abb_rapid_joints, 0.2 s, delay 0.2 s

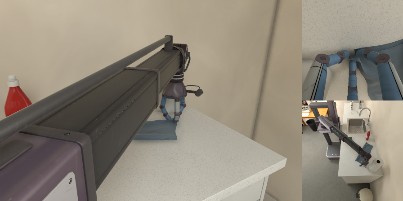R joints -43 258 256 0 -90 -145, 752 645 925, 0 0 -100, -99 -14 0, 19, tips 0 -17 147, 16 9 146, -14 8 147. Torso joints 691. Camera 250 -27 1330, 48 80 -37, 86 -51 1
MoveAbsJ [-42.6,257.5,256.1,0.1,-90.0,-145.5], vmax, fine, tool0;
g_MoveTo 18.7;
Set_thumb [0.0,-17.0,146.6];
Set_index [16.2,8.9,145.7];
Set_middle [-14.4,8.3,147.0];
Set_torso [691.3];

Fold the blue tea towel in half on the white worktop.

MoveAbsJ [-42.3,253.4,251.9,0.1,-90.0,-145.7], vmax, fine, tool0;
g_MoveTo 4.1;
Set_thumb [0.0,-8.8,146.6];
Set_index [10.5,6.3,146.7];
Set_middle [-6.5,3.6,147.1];
